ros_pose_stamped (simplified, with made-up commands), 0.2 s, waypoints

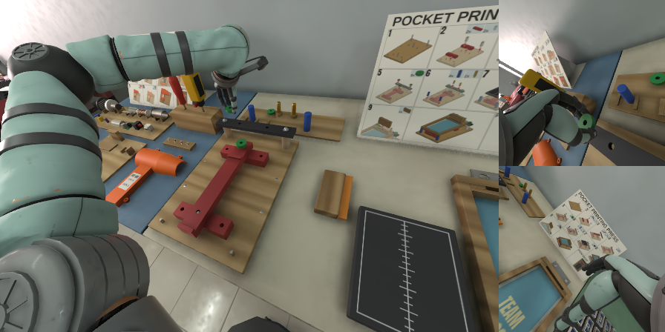R 540 -272 1085, 0 0 -100, 94 34 0, 81, tips 13 -10 103, 18 89 104, 3 90 105. L 563 433 968, 1 1 -100, -34 -94 -1, 22, tips 14 -21 104, 20 -55 105, 6 -56 105. Base. Head 36 35. Camera 201 52 1252, 49 49 -72, 57 -81 -16
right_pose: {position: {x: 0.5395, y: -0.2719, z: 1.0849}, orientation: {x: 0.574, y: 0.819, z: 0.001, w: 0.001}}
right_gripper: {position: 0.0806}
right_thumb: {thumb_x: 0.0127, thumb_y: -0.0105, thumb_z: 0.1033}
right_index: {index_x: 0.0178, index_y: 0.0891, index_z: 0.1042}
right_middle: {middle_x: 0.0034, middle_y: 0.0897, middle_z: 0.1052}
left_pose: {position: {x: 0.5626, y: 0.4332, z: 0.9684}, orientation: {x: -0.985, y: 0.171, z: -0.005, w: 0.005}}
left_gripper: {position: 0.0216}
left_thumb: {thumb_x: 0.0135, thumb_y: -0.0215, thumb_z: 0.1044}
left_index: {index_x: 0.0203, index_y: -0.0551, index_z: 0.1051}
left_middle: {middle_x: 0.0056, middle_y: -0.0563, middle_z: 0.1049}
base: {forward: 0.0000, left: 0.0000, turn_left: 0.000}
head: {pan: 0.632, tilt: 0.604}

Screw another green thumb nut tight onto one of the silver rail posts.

right_thumb: {thumb_x: 0.0126, thumb_y: -0.0103, thumb_z: 0.1033}
right_index: {index_x: 0.0178, index_y: 0.0890, index_z: 0.1043}
right_middle: {middle_x: 0.0034, middle_y: 0.0896, middle_z: 0.1053}
left_pose: {position: {x: 0.5469, y: 0.4538, z: 0.9578}, orientation: {x: -0.991, y: 0.132, z: -0.002, w: 0.008}}
left_gripper: {position: 0.0068}
left_thumb: {thumb_x: 0.0149, thumb_y: -0.0343, thumb_z: 0.1012}
left_index: {index_x: 0.0192, index_y: -0.0484, index_z: 0.1033}
left_middle: {middle_x: 0.0054, middle_y: -0.0507, middle_z: 0.1031}
